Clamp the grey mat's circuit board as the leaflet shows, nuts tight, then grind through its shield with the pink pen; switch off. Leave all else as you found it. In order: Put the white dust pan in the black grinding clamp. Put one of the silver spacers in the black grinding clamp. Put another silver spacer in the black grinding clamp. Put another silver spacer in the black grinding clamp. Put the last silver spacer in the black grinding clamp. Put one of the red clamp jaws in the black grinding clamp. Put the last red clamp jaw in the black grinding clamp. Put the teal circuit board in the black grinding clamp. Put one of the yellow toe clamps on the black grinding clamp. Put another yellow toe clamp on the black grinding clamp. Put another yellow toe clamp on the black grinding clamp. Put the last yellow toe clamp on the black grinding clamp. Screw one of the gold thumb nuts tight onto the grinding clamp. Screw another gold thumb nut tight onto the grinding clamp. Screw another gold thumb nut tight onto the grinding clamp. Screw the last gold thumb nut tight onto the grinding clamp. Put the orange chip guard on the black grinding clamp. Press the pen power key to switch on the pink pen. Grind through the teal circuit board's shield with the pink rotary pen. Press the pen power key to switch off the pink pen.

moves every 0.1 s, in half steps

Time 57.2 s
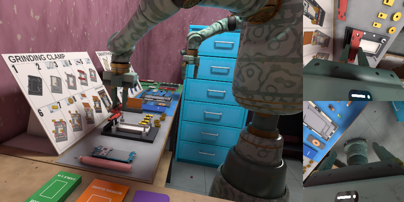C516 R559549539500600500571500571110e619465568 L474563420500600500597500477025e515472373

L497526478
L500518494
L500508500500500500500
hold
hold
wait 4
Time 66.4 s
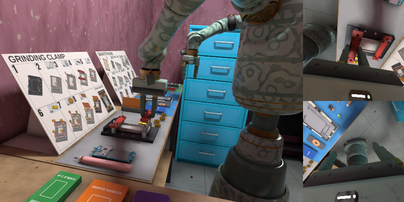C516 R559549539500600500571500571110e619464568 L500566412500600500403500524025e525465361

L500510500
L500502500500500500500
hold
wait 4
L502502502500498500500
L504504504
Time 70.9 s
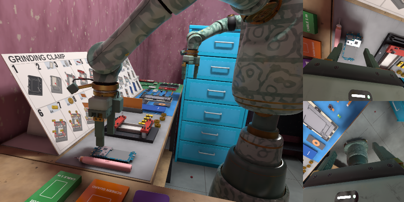C516 R559549539500600500571500571110e619464568 L470572378501600501521499598065e522469365

L500516496
hold
hold
hold
hold
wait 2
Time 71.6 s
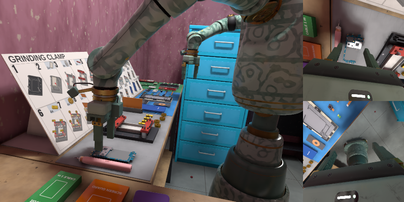C516 R559549539500600500571500571110e619464568 L470575378500600500523500597065e521469365

L500516500
L502530502
L500530500
L500522500
L502516500
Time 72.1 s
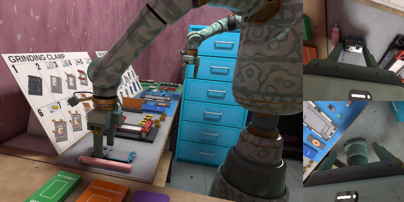C516 R559549539500600500571500571110e619464568 L470581378500600500523500597065e519473368

L502510500502500500500
hold
L500500500
hold
L500500500500500500486
hold
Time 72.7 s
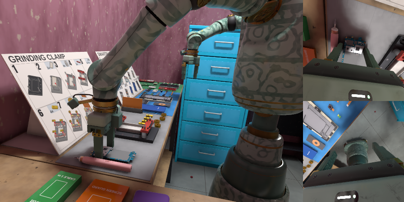C516 R559549539500600500571500571110e619464568 L470582378500600501523499597055e518474369

hold
hold
L502498500500500500494
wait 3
L500490500
L500478504
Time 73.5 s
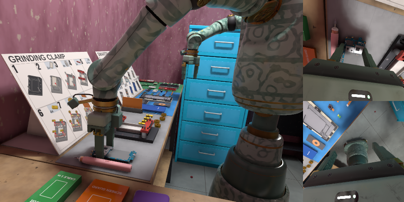C516 R559549539500600500571500571110e619464568 L470581378500600501523499597055e519473369

L505462518
L510452535
L518452559
L523456579
L524464593
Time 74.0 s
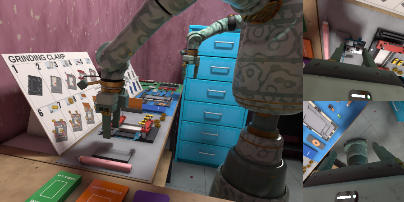C516 R559549539500600500571500571110e619464568 L474570390500600501523500597055e522467364

L527474596
L527486598
L524494593
L521508575
L513520549
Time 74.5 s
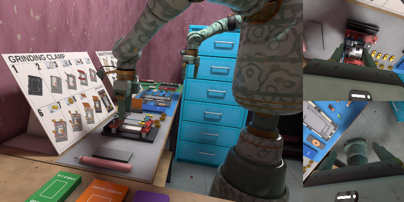C516 R559549539500600500571500571110e619464568 L480567414500600500523500597055e519470368

L508522526
L503518508
L502510500
L502504498
hold
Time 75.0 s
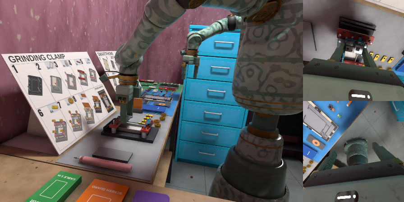C516 R559549539500600500571500571110e619464568 L481571417500600501523499597055e517473371

hold
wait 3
L498502500496498500500
L498504500494498500500
L498508500
L500512500
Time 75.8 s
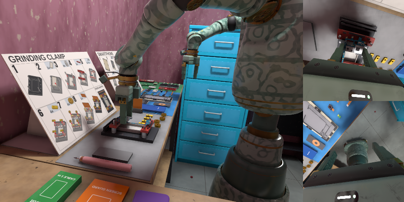C516 R559549539500600500571500571110e619464568 L481572417500600498522502598055e516474372

L502510500
L500506500500500502500
hold
hold
hold
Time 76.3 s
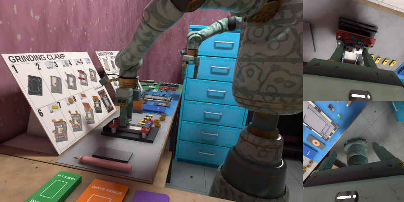C516 R559549539500600500571500571110e619464568 L481574417499600498522502598055e516474373

L502500500500500500510
L502500500500500500507
hold
hold
L500492500
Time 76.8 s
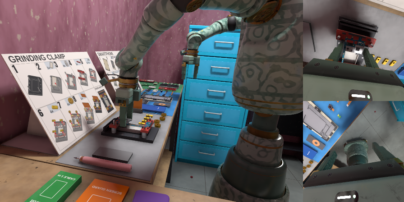C516 R559549539500600500571500571110e619464568 L481574417499600498522502598062e516474372

L500478500
L507468512
L520462533
L532466556
L541476573502500500500
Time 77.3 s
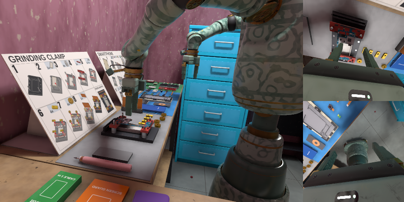C516 R559549539500600500571500571110e619464568 L486566426499600498522502598062e516473372

L546488585502500498465e478510530
L550498587502500498500
L548506587
L550520581
L538528564502500500500
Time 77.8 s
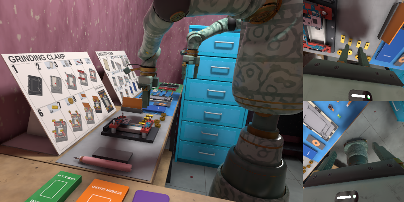C516 R559549539500600500571500571110e619464568 L499568448500600499522501598027e509478383

L523534537
L509534515
L502526504
L502514500
hold
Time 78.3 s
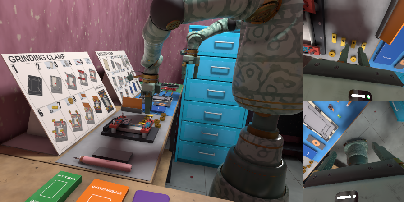C516 R559549539500600500571500571110e619464568 L501574451500600500522500598027e508483389

hold
hold
L500500500
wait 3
L500514500
L500530500500502500500
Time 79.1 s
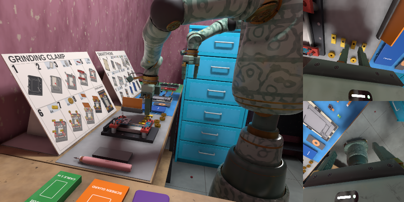C516 R559549539500600500571500571110e619464568 L501577452500600500522500598027e508484389

L500532500
L500524500
L500516500
L502510500
hold
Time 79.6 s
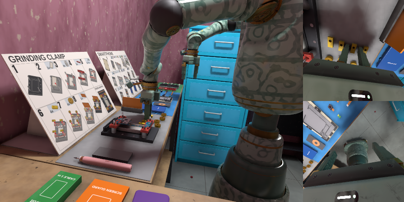C516 R559549539500600500571500571110e619464568 L501582452500600500523500597027e508487391

L500500500
L500498500500500500482
hold
hold
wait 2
L500500498500500500494
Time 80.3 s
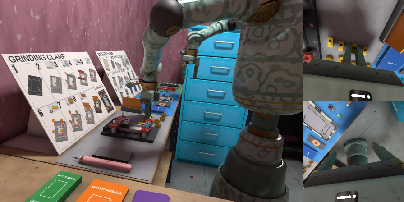C516 R559549539500600500571500571110e619464568 L500582452500600500523500597014e508487391

hold
hold
hold
L502490500500504500500
L500480500500512500500
L496466494500528500500
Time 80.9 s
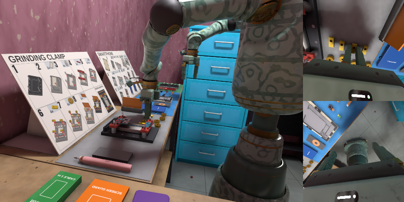C516 R559549539500600500571500571110e619464568 L500580452500600500527500596013e508486391

L489456487500546500500
L476450478500562500500
L466450466500572500500
L459454459500574500500
L455460455500576500500
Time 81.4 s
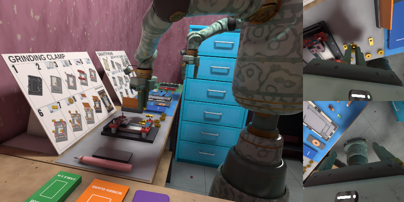C516 R559549539500600500571500571110e619464568 L493567444500600501575500566013e510478383

L453470453498576500500
L451476451498576500500
L448482449500576500500
L449490451500574500500
L459504461500564500500
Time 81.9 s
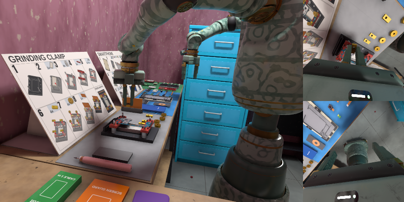C516 R559549539500600500571500571110e619464568 L479562431500600500600500502013e513473376

L474516474500550500500
L487520485498528500500
L496518494
L500510500500502502500
hold
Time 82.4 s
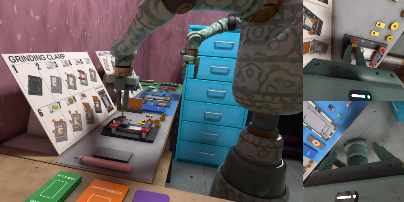C516 R559549539500600500571500571110e619464568 L475566428500600500598500478013e512475377

L502500500
hold
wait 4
L502500500
L502504500500500498500
L502508498
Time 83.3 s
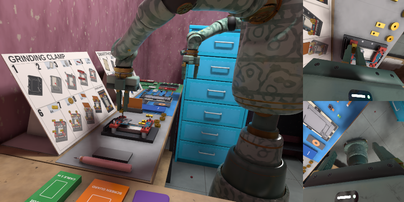C516 R559549539500600500571500571110e619464568 L476567428500600500598500478013e512475377

L500510498
L500514500
L502516500
L502514500
L500510500
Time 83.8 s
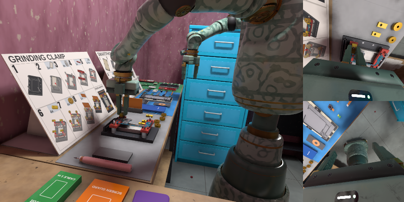C516 R559549539500600500571500571110e619464568 L476571428500600500598499478013e512476379

L500506500
L502504500
hold
hold
hold
L500498500502500500510
